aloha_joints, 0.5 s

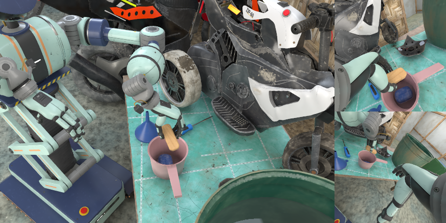R joints 105 54 -72 135 -98 90 -114, 419 -151 303, 0 0 -100, 97 26 0, 96, tips 15 -25 116, 21 118 117, 4 118 118, -12 119 114. L joints 92 25 -87 93 53 -98 110, 635 107 185, 12 -12 -99, -72 -69 0, 33, tips 15 -20 124, 21 -69 126, 4 -66 125, -13 -62 122. Torso joints 195. Camera 1019 -464 931, -42 60 -68, 81 58 1
[1.604, 0.440, -1.513, 1.617, 0.928, -1.718, 1.925, 0.34, 0.015, -0.020, 0.124, 0.021, -0.069, 0.126, 0.004, -0.066, 0.125, -0.013, -0.062, 0.122, 1.828, 0.946, -1.262, 2.351, -1.702, 1.571, -1.989, 1.00, 0.015, -0.025, 0.116, 0.021, 0.118, 0.117, 0.004, 0.118, 0.118, -0.012, 0.119, 0.114, 0.195]

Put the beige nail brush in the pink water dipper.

[1.585, 0.434, -1.519, 1.631, 0.931, -1.714, 1.906, 0.19, 0.017, -0.036, 0.121, 0.021, -0.059, 0.123, 0.004, -0.061, 0.123, -0.013, -0.062, 0.122, 1.828, 0.946, -1.262, 2.352, -1.702, 1.571, -1.989, 1.00, 0.015, -0.025, 0.116, 0.021, 0.118, 0.117, 0.004, 0.118, 0.118, -0.012, 0.118, 0.114, 0.195]
